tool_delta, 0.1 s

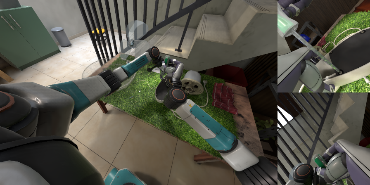R 148 272 436, -44 4 90, 87 -25 43, 17, tips 16 30 122, 21 63 123, 4 61 123, -12 59 119, -27 59 108. L 211 451 486, 24 97 8, -89 18 42, 71, tips 15 -6 122, 21 -96 121, 3 -89 123, -12 -87 120, -28 -88 105. Camera 544, 0 77 64, 100 0 0

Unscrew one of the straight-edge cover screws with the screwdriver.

R496499500534503495485t499526489i500483495m500493497r500496499 L499500501500500500485t502485499i500505501m500507500r500501500l500500500
